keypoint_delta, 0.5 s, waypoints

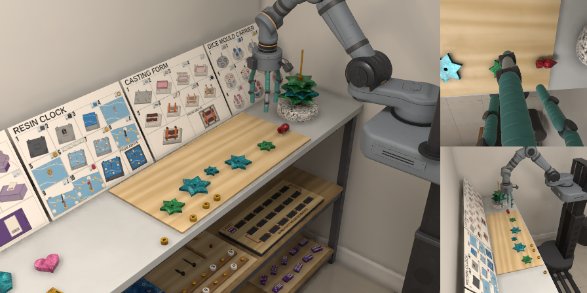R 164 911 1793, 0 100 0, -3 0 100, 79. Base. Camera 1075, 0 52 85, 100 -1 0

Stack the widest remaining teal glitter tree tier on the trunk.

R379536346516500501482501497 B500500500
